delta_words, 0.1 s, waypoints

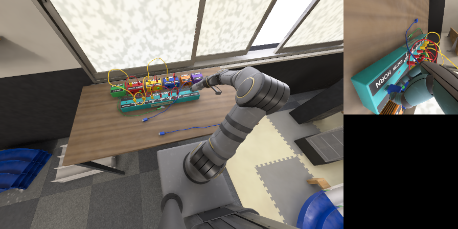R 146 552 546, -6 77 63, -96 12 -25, 5, tips 14 27 104, 13 51 105, 5 37 55. Base. Camera 625, 0 85 53, 100 0 0

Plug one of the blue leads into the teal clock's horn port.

R down 4 tipaway 0 close 5t501508498i501492497m500500499 B500499500
